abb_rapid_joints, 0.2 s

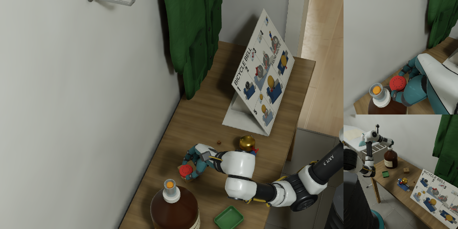R joints 33 4 110 -41 -104 91, 512 -379 335, 64 -14 -76, -21 -98 0, 23, tips 15 20 124, 15 71 125, 6 45 63, -10 43 56, -22 42 51. Torso joints 332. Base. Camera 774 441 1727, -17 -59 -79, -92 39 -9
MoveAbsJ [32.7,4.5,110.1,-41.4,-103.7,91.4], vmax, fine, tool0;
g_MoveTo 22.9;
Set_thumb [15.1,20.0,124.3];
Set_index [15.4,71.1,125.4];
Set_middle [6.3,44.8,62.8];
Set_ring [-9.9,43.1,56.0];
Set_little [-21.8,41.5,51.0];
Set_torso [332.4];
Set_base [0.0,0.0,0.0];

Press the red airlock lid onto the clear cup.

MoveAbsJ [35.0,4.5,108.2,-39.9,-103.0,90.1], vmax, fine, tool0;
g_MoveTo 8.0;
Set_thumb [16.0,37.5,120.5];
Set_index [17.3,54.6,121.5];
Set_middle [6.3,44.1,63.3];
Set_ring [-10.3,42.7,55.9];
Set_little [-21.2,40.8,51.3];
Set_base [-0.1,0.1,0.0];
